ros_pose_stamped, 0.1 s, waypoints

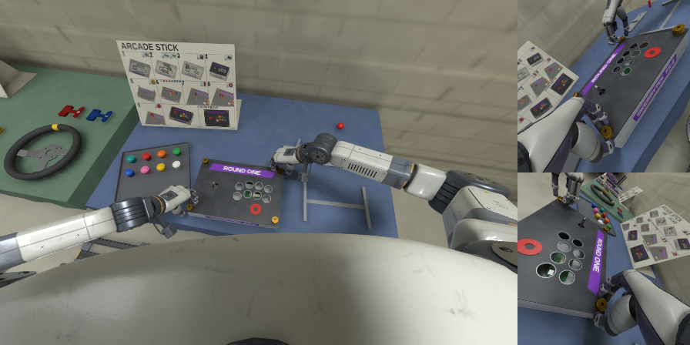R 466 -110 78, 0 0 -100, 49 87 0, 26, tips 15 27 124, 24 67 126, 6 67 125, -10 40 66, -21 39 59. L 335 235 78, -1 0 -100, -83 56 0, 26, tips 15 -26 125, 23 -67 126, 6 -67 125, -10 -40 66, -21 -39 60. Base. Head -3 62. Camera 115 -3 729, 47 -2 -88, -5 -100 0
right_pose: {position: {x: 0.4663, y: -0.1096, z: 0.0775}, orientation: {x: 0.253, y: 0.968, z: -0.002, w: 0.003}}
right_gripper: {position: 0.0258}
right_thumb: {thumb_x: 0.0151, thumb_y: 0.0266, thumb_z: 0.1239}
right_index: {index_x: 0.0243, index_y: 0.0675, index_z: 0.1255}
right_middle: {middle_x: 0.0059, middle_y: 0.0673, middle_z: 0.1254}
right_ring: {ring_x: -0.0098, ring_y: 0.0402, ring_z: 0.0657}
right_little: {little_x: -0.0212, little_y: 0.0388, little_z: 0.0595}
left_pose: {position: {x: 0.3348, y: 0.2353, z: 0.0778}, orientation: {x: 0.469, y: -0.883, z: 0.000, w: 0.004}}
left_gripper: {position: 0.0258}
left_thumb: {thumb_x: 0.0153, thumb_y: -0.0263, thumb_z: 0.1246}
left_index: {index_x: 0.0234, index_y: -0.0671, index_z: 0.1256}
left_middle: {middle_x: 0.0061, middle_y: -0.0671, middle_z: 0.1250}
left_ring: {ring_x: -0.0096, ring_y: -0.0401, ring_z: 0.0656}
left_little: {little_x: -0.0213, little_y: -0.0392, little_z: 0.0596}
base: {forward: 0.0000, left: 0.0000, turn_left: 0.000}
head: {pan: -0.050, tilt: 1.080}

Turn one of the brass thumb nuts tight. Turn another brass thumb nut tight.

right_pose: {position: {x: 0.4681, y: -0.1096, z: 0.0781}, orientation: {x: -0.081, y: 0.997, z: -0.001, w: 0.000}}
right_gripper: {position: 0.0251}
right_thumb: {thumb_x: 0.0152, thumb_y: 0.0264, thumb_z: 0.1239}
right_index: {index_x: 0.0242, index_y: 0.0669, index_z: 0.1255}
right_middle: {middle_x: 0.0059, middle_y: 0.0668, middle_z: 0.1252}
right_ring: {ring_x: -0.0099, ring_y: 0.0395, ring_z: 0.0653}
right_little: {little_x: -0.0209, little_y: 0.0388, little_z: 0.0595}
left_pose: {position: {x: 0.3367, y: 0.2334, z: 0.0785}, orientation: {x: 0.739, y: -0.673, z: 0.000, w: 0.001}}
left_gripper: {position: 0.0269}
left_thumb: {thumb_x: 0.0155, thumb_y: -0.0269, thumb_z: 0.1246}
left_index: {index_x: 0.0243, index_y: -0.0682, index_z: 0.1249}
left_middle: {middle_x: 0.0061, middle_y: -0.0670, middle_z: 0.1250}
left_ring: {ring_x: -0.0097, ring_y: -0.0401, ring_z: 0.0651}
left_little: {little_x: -0.0212, little_y: -0.0392, little_z: 0.0590}
base: {forward: 0.0001, left: 0.0002, turn_left: 0.000}
head: {pan: -0.056, tilt: 1.079}
